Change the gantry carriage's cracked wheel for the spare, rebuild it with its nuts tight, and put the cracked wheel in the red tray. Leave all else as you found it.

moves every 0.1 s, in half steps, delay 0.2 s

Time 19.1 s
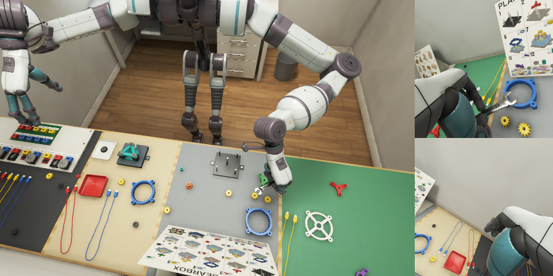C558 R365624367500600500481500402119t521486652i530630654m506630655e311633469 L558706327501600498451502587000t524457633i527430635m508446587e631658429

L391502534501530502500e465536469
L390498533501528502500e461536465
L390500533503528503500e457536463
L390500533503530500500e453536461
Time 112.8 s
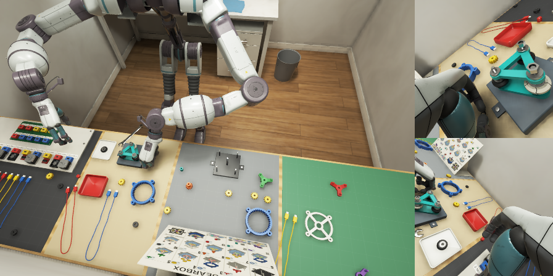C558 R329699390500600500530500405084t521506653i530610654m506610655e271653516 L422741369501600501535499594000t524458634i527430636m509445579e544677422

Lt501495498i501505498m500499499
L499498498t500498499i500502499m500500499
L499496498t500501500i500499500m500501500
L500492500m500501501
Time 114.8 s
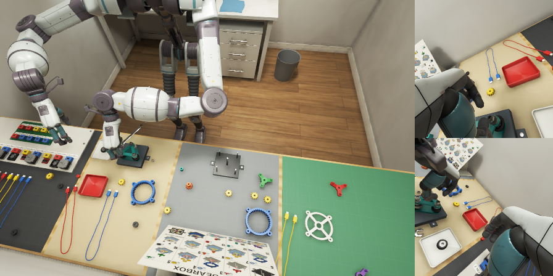C558 R329699390500600500530500405084t521506653i530610654m506610655e271653516 L388717372501600500487500599011t524464633i526420636m509446593e499678408

L500514500500500500500
hold
hold
L500500500
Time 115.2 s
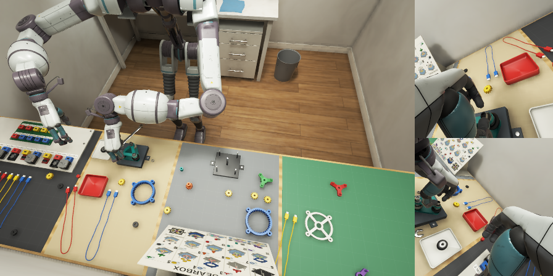C558 R329699390500600500530500405084t521506653i530610654m506610655e271653516 L387722373501600499487501599011t524465633i526420636m509445593e498681409

Lt500499500i500502500
Lt500495500i500506500
hold
Li501506500
Lt500498500i501506500
Lt500498500i501506500
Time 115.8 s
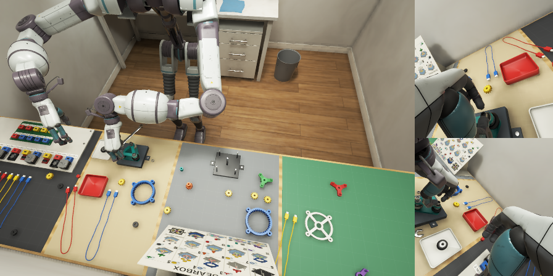C558 R329699390500600500530500405084t521506653i530610654m506610655e271653516 L387722373501600499487501599007t524462634i526423636m509446593e498681409

Lt500497500i501506500
Lt500496500i501505500
Lt500499499i500502499
Lt500497498i500503497m500500497
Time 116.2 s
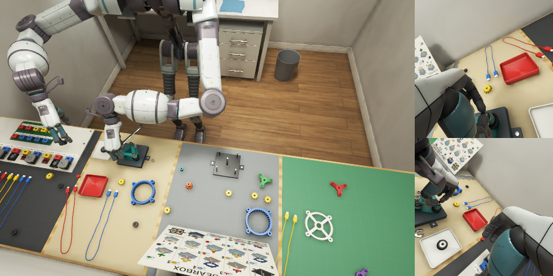C558 R329699390500600500530500405084t521506653i530610654m506610655e271653516 L387722373501600499487501599000t524459634i527431636m509445593e498681409

Lt501497497m500501496
Lt501494498i501506497m500500496
Lt501493498i501507497m500500496
Lm500500496
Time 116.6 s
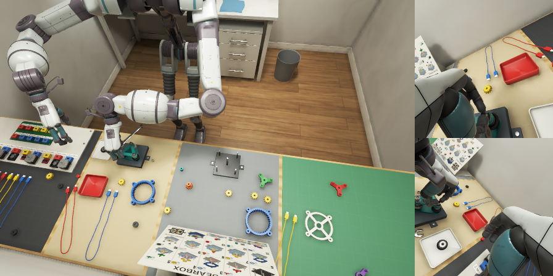C558 R329699390500600500530500405084t521506653i530610654m506610655e271653516 L387722373501600499487501599000t524459634i527431636m509445591e498681409

Lt501492497i502508496m500500496
L500500500
L500492500m500500496
L500484500
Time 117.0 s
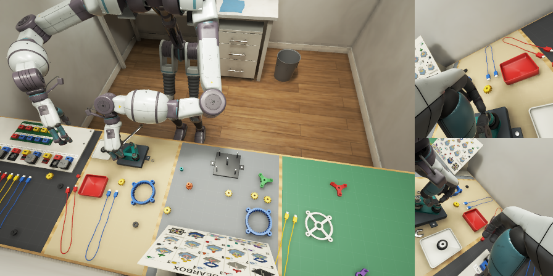C558 R329699390500600500530500405084t521506653i530610654m506610655e271653516 L387722373501600499487501599000t524458634i527431636m509446585e498681409

L503476500m500500496
L507474502500502500500e509484492
L522480508500508500500m500499498e529484495
L538490513500514500500e554490500
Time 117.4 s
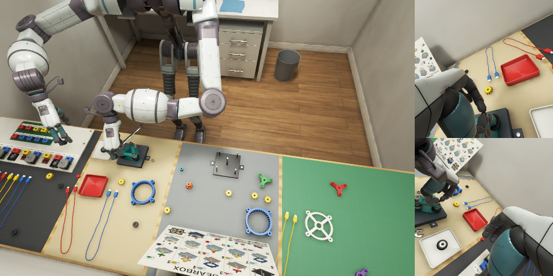C558 R329699390500600500530500405084t521506653i530610654m506610655e271653516 L387719373501600499487501599000t524458634i528432636m509446581e498680409

L566498521501522502500e588494511
L587498528501528502500e618488518
L602498533501534502500e638480527
L606502538503536500500e643476536
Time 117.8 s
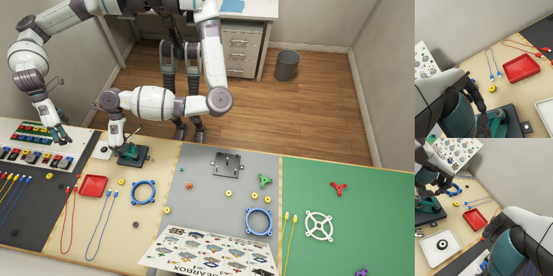C558 R329699390500600500530500405084t521506653i530610654m506610655e271653517 L395717375501600499496501600000t524458634i528432636m509445579e508677409

L600504535503536500500e636474544
L589510531501532502500e621474548
L573532526501526502500e599484549
L555556520503518500500e572498545
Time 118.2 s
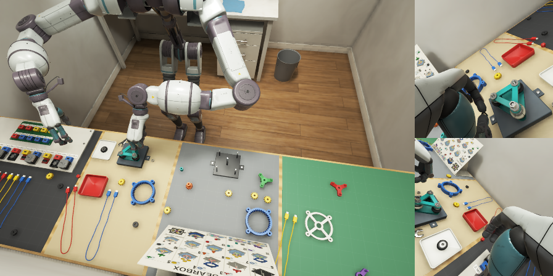C558 R329698390500600500530500405084t521506653i530610654m506610655e271653517 L416717382501600499521501598000t524458634i528432636m509445579e536673416

L532578510503510500500e540516537
L513586503e514528527
L501576502500502500500e502528519
L498560501e499522514
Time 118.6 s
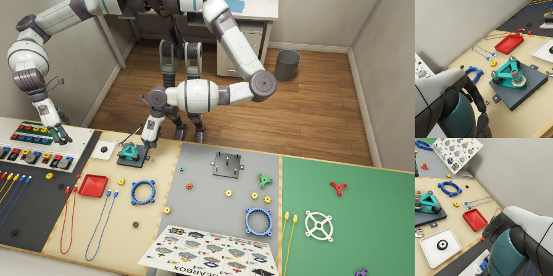C558 R329698390500600500530500405084t521506653i530610654m506610655e271653517 L427724386501600500534500594000t524458634i528432636m509445579e552672424

L500538500
L501526502
L500512500
hold
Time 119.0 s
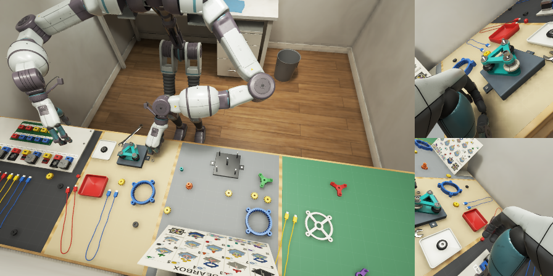C558 R329698390500600500530500405084t521506653i530610654m506610655e271652516 L427739386501600500535500594000t524458634i528432636m509445579e552677428

hold
hold
L500500500t501496498i500504498
L500498500t501500500i500501500
Lt500501500i500499500
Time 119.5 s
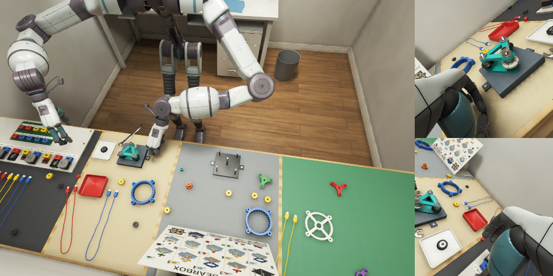C558 R329699390500600500530500405084t521506653i530610654m506610655e271652516 L428741386500600500535500594000t524458634i528432636m509445579e552678428

L500492500
L500474500t500502500i500498500
L500452500t500504499i499493499m500501506
L500426500t500506499i499490499m500502509e503468482
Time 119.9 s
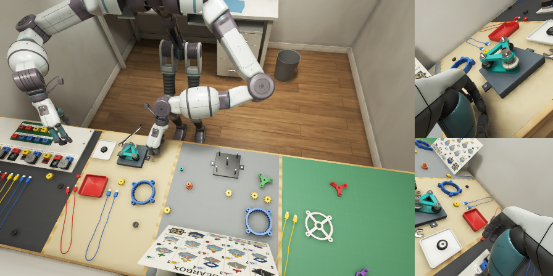C558 R329699390500600500530500405084t521506653i530610654m506610655e271653516 L428741386500600500535500594001t524459634i528431636m509445579e552677428

L499408498t500507500i498491499m500502509e503460475
L489410496500506500500t500503500m500500507e496460473
L475428497502514499500m500499505
L448452493502526499500t500498500
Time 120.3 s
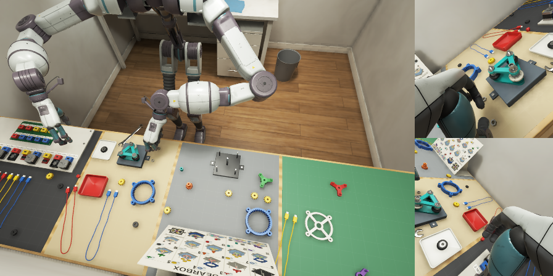C558 R329698390500600500530500405084t521506653i530610654m506610655e271653516 L427727386500600499535501594011t524465633i527421635m509447587e552672425

L424474492500538500500
L406492492501548502500e444488460
L400496491501552502500e438484458
L410498491501546502500e443486464
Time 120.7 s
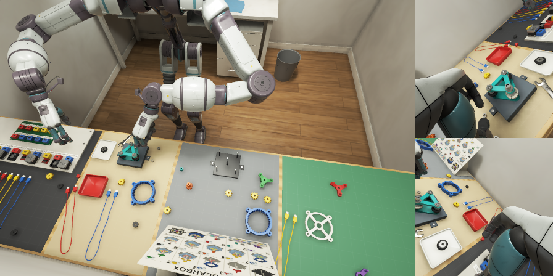C558 R329699390500600500530500405084t521506653i530610654m506610655e271653516 L418716386501600500550500586012t524465633i526419635m509446592e547668418

L428502494500536503500e453494474
L456518497500522503500
L479534499501512502500
L494534499
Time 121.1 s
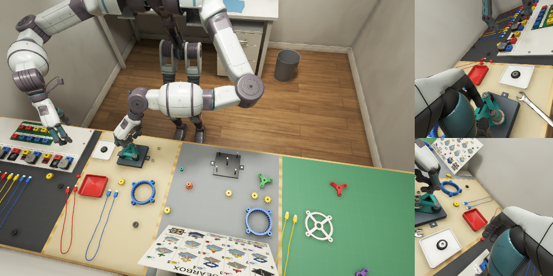C558 R329699390500600500530500405084t521506653i530610654m506610655e271653516 L401715384501600500573499568011t524465633i526419635m509446592e535665411

L500528500
L500516500498500501500
L500506500
hold
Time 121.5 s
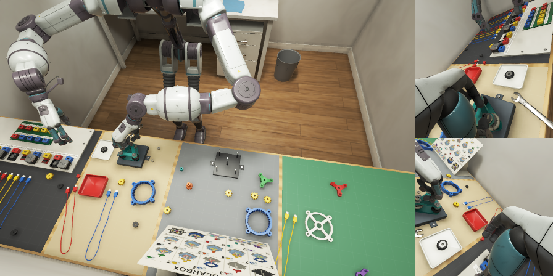C558 R329698390500600500530500405084t521506653i530610654m506610655e271653516 L397721384501600500579499562011t524464633i526419635m509446592e533668411

hold
Lt500497500i500503500
Lt500496500i501505500
Li501505500
Lt500497500i501505500
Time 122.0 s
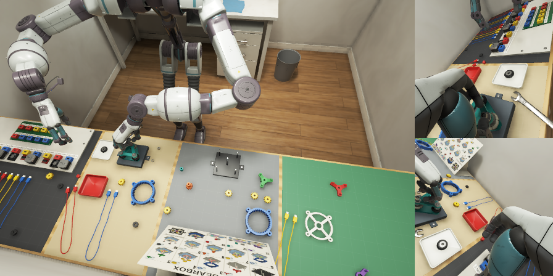C558 R329699390500600500530500405084t521506653i530610654m506610655e271653516 L397722384500600500579500562010t524464633i526420635m509446592e533668411

Li500505500
Lt500497500i500505500
Lt500496500i500505500
Lt500496500i501505500
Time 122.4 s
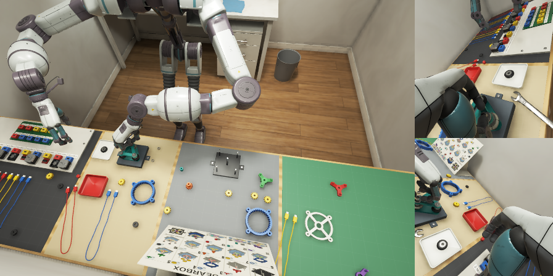C558 R329699390500600500530500405084t521506653i530610654m506610655e271653516 L397722384500600500579500562003t524460634i527427635m509446592e533668411

Lt500501500i501505500
Lt500499498i500502498
Lt501496497i501503497m500500497
Lt501493497i501504497m500501496
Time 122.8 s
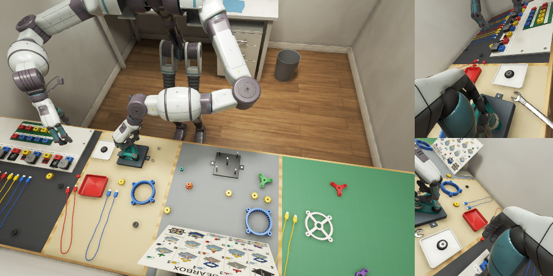C558 R329698390500600500530500405084t521506653i530610654m506610655e271653516 L397722384500600500579500562000t524458634i527431636m509446592e533668411

Lm500500496
Li501506497m500500496
Lm500500496
Lm500500496
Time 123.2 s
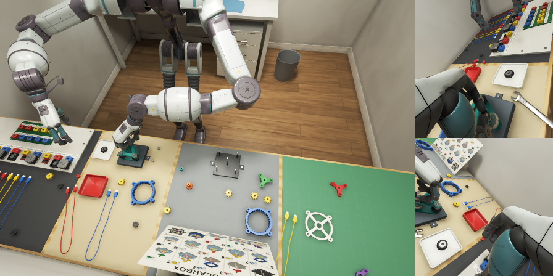C558 R329699390500600500530500405084t521506653i530610654m506610655e271653516 L397722384500600500579500562000t524458633i528431636m509446589e533668411

hold
L500496500m500500496
L500486500
L500478500m500499497
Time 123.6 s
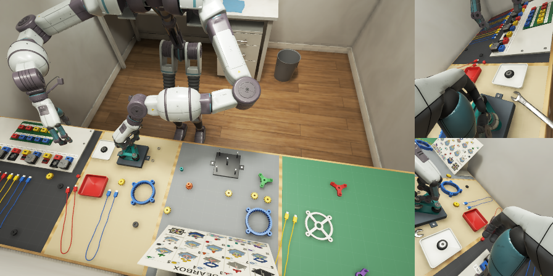C558 R329699390500600500530500405084t521506653i530610654m506610655e271653516 L397722384500600500579500562000t524458633i528431636m509446584e533668411

L503472497500498500500
L511478494500494500500
L524486488500488500500m500499498
L540496480502480499500e526494510
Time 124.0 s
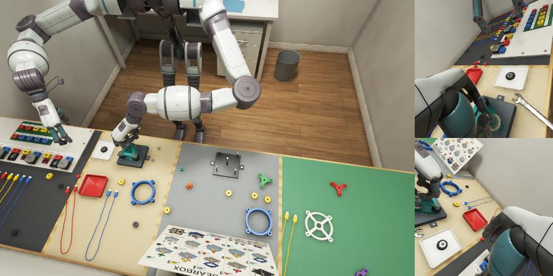C558 R329699390500600500530500405084t521506653i530610654m506610655e271653516 L397718384500600500578500562000t524458633i528431636m509445580e533667411

L559500471502472499500e538492515
L571500463500466500500e545494520
L577502461499462498500e545500523
L577502461499462498500e540500521
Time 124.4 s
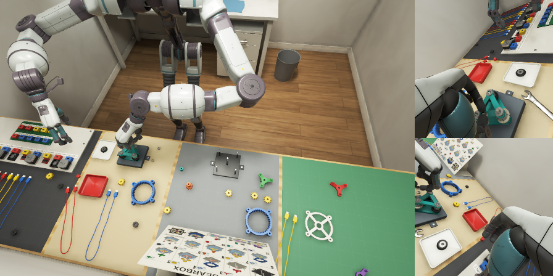C558 R329698390500600500530500405084t521506653i530610654m506610655e271653516 L405716380500600500569500572000t524458633i528431636m509444578e538665413

L572502462499464498500e535498521
L564518468500468497500e529504520
L553540473499472498500e519514520
L537568483499480498500e512528521
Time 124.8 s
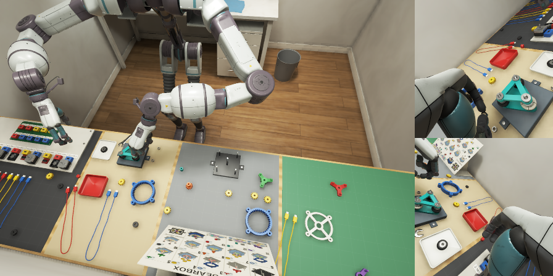C558 R329699390500600500530500405084t521506653i530610654m506610655e271653516 L420717372500600500548500588000t524458633i528431636m509444578e547665417

L518584491e502534519
L506584498e494534515
L498570501500500500500e493530513
L498550501e495522509
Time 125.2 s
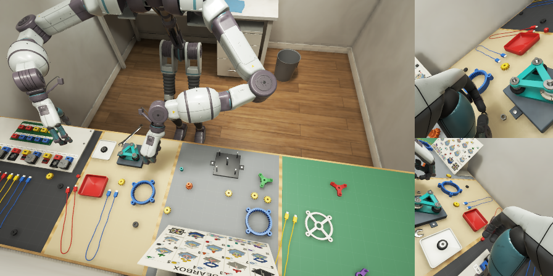C558 R329699390500600500530500405084t521506653i530610654m506610655e271653516 L429729368501600500535500594000t524458633i528431636m509444578e550670422

L500532500
L503520500
hold
hold
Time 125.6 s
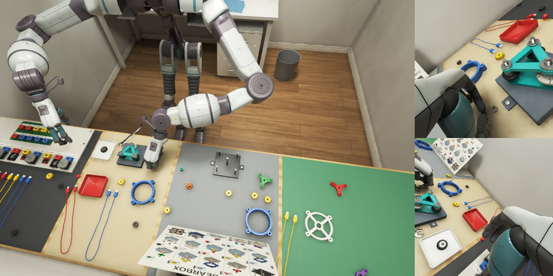C558 R329699390500600500530500405084t521506653i530610654m506610655e271653516 L428740368501600500535499594000t524458633i528431636m509444578e549674424

hold
Lt500497499i500503499
L500498500t499500500i500501500
L500496500t500501500i500499500
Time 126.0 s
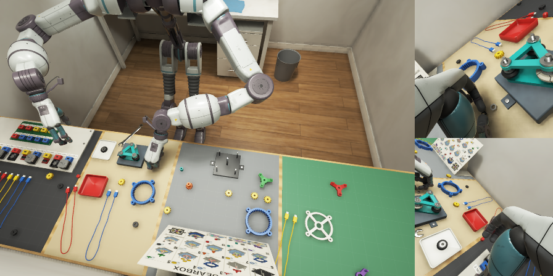C558 R329699390500600500530500405084t521506653i530610654m506610655e271653516 L429741368501600500535500594000t524458633i528431636m509444578e549675424

L500492500
L500474500t501502500i500498500m500500501
L500448500t500504500i499493500m500501506
L499422498t500507500i499490500m500501507e505466483
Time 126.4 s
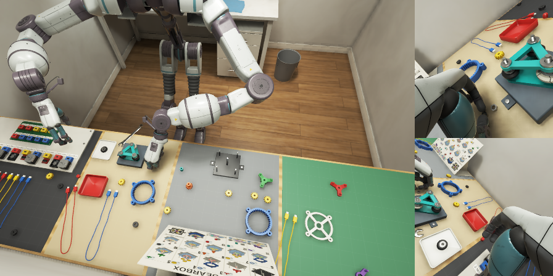C558 R329699390500600500530500405084t521506653i530610654m506610655e271653516 L429740368501600500535500594001t524459633i528430636m509444578e549674424

L496408501t500509500i498489500m500500507e501460479
L479416509t500507500i499492499m500500507e487468474
L458436521t500503500m500500507e467486472
L432466534m500501505e444506468
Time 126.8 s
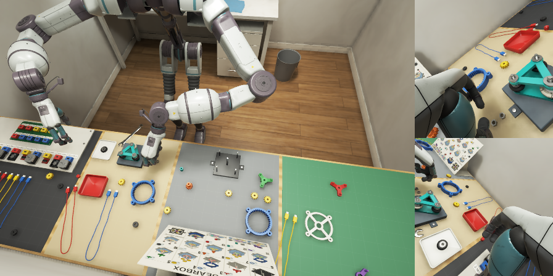C558 R329699390500600500530500405084t521506653i530610654m506610655e271653516 L428726368500600500535500594013t524466633i526420636m509445585e550669421

L416484542t500499500e425518468
L402496551m500500501e412526468
L402496551e406524470
L416502545e416522476
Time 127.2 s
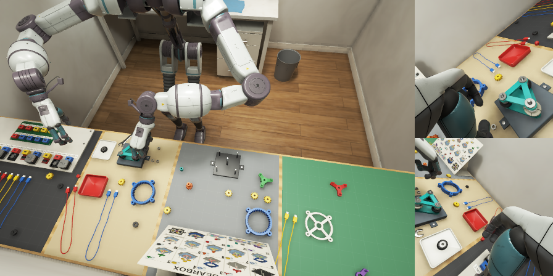C558 R329699390500600500530500405084t521506653i530610654m506610655e271653516 L416717374500600500535500594017t524469633i526416635m509446592e540669415

L435506534e433518484
L461522521
L482536509
L495542504
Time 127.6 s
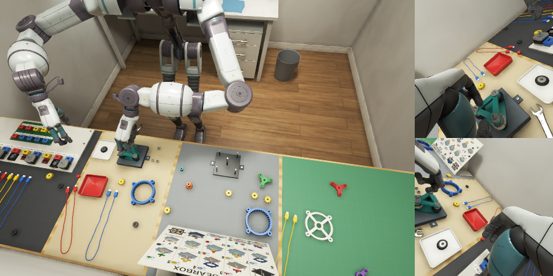C558 R329699390500600500530500405084t521506653i530610654m506610655e271653516 L399718384501600500535500594017t524468633i526416635m509446593e524673411

L500532500
L502516499
hold
Li499499501
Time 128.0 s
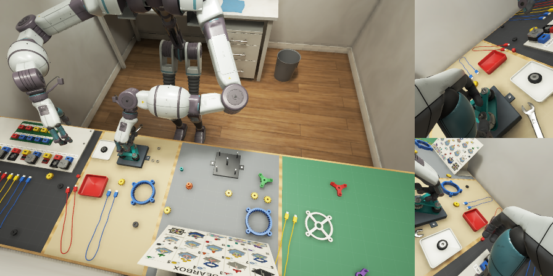C558 R329699390500600500530500405084t521506653i530610654m506610655e271653516 L396725385501600500535500594017t524468633i526416635m509446593e521677412

hold
Lt500498500i500501501
Lt500495500i500504501
hold
Li500505500
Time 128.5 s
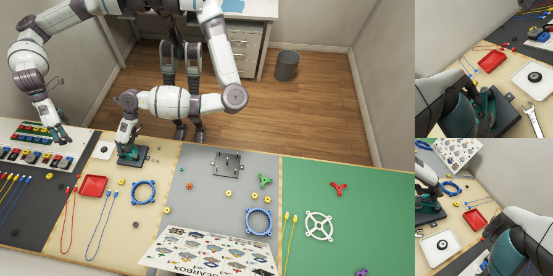C558 R329699390500600500530500405084t521506653i530610654m506610655e271653516 L397725385501600500535500594016t524467633i526417635m509446593e522678412

Li501505500
Lt500499500i501505500
Lt500498500i500504501
Lt500497500i500504501
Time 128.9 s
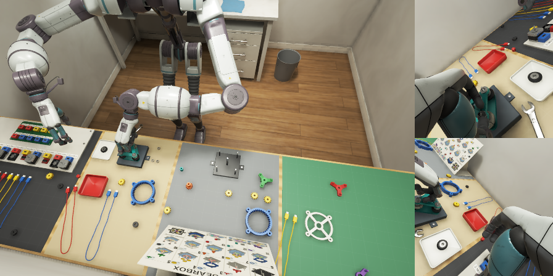C558 R329699390500600500530500405084t521506653i530610654m506610655e271653516 L397725385501600500535500594008t524463633i526423635m509446593e522678412

Lt500496500i500505501
Lt500496500i501505500
Lt500498498i500502498
Lt501495497i501504497m500500496
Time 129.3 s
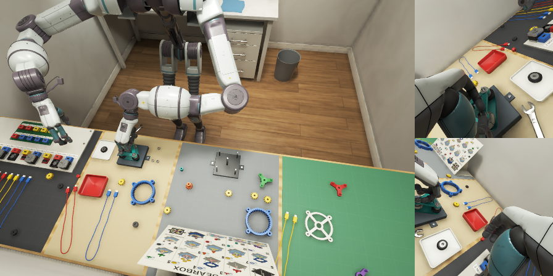C558 R329699390500600500530500405084t521506653i530610654m506610655e271653516 L397725385500600500535500594004t524461634i527427636m509446593e522678412

Lt501493496i501506496
Lm500500496
Lt500492497i501508497m500500496
Lm500500496
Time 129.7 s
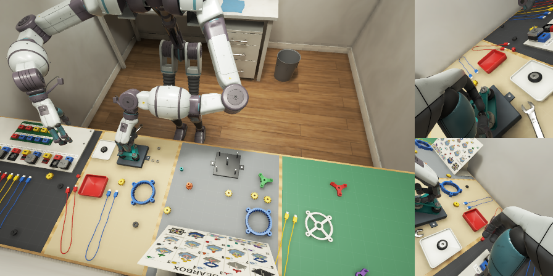C558 R329699390500600500530500405084t521506653i530610654m506610655e271653516 L397725385501600500535500594004t524461633i527427635m509446589e522678412

Lt501492497m500500496
L500500500
L500494500m500500496
L500484500
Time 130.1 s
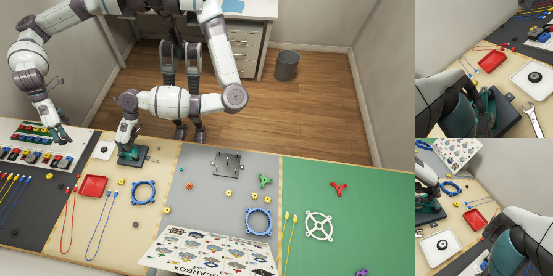C558 R329699390500600500530500405084t521506653i530610654m506610655e271653516 L397725385501600500535500594004t524461634i527427636m509445584e522678412

L500478500m500500496
L500476500e498484491
L500474500m500499498
L502472496500502500500
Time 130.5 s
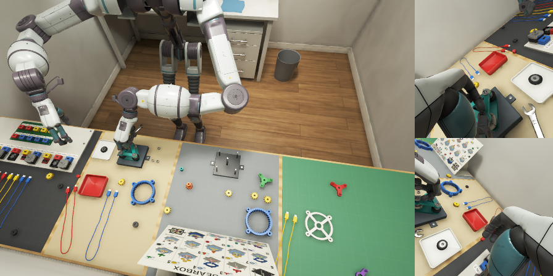C558 R329699390500600500530500405084t521506653i530610654m506610655e271653516 L397722385501600500535500594004t524461634i527427636m509445580e522677412

L505482491500508500500
L511490481500514500500
L517496471500522500500
L524498460500530500500
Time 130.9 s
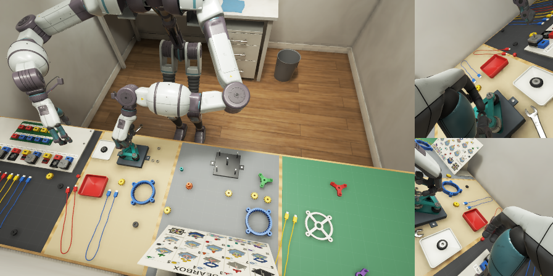C558 R329699390500600500530500405084t521506653i530610654m506610655e271653516 L397718384501600500538500592005t524461634i527427636m509444578e523674411

L528502455500536500500e551464502
L528500452501538502500
L529500450501538502500
L529500450501538502500
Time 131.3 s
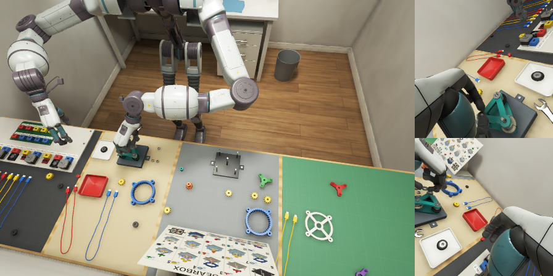C558 R329698390500600500530500405084t521506653i530610654m506610655e271653516 L402717376502600499557500582005t524461634i527427636m509444578e530668411

L529502450500538503500
L529500450500538503500
L529504453500536503500
L526510456500532500500e513474497
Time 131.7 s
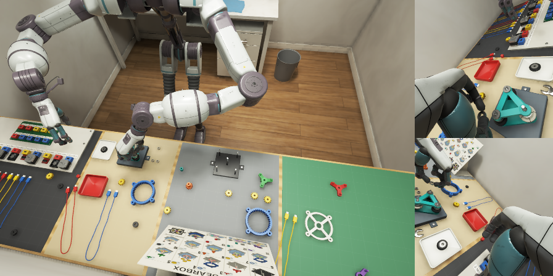C558 R329699390500600500530500405084t521506653i530610654m506610655e271653516 L408717365501600499577500563005t524461634i527427636m509444578e538662411

L522532464500526500500e507488499
L516554472501520502500e500508503
L510580487501512502500e493530508
L505584493e490536510
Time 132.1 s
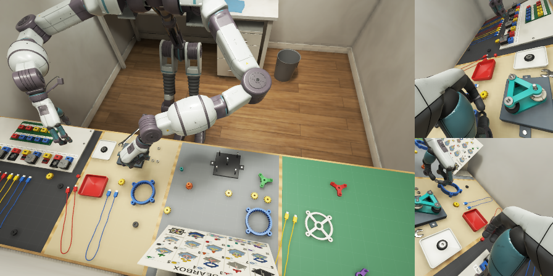C558 R329698390500600500530500405084t521506653i530610654m506610655e271653516 L412719358501600498588500547005t524461634i527427636m509444578e541657411

L502574499e490532510
L498556501e492526506
L498536501
L500526503
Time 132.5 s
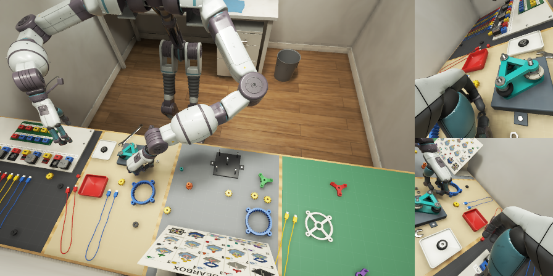C558 R329698390500600500530500405084t521506653i530610654m506610655e271652516 L414737355500600499591500542005t524461634i527427636m509444578e539664413

L500510500
L500504500
hold
hold
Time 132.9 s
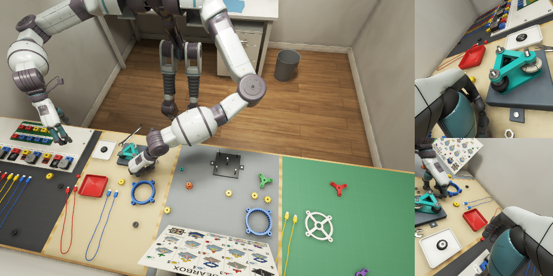C558 R329698390500600500530500405084t521506653i530610654m506610655e271653516 L413741356500600499591500542005t524461634i527427636m509444578e539666413

Lt500494498i501506497
L500498500t500498499i500502499
L500496500t500501500i500499500
L500492500
L500476500500502500500t500502500i500498500
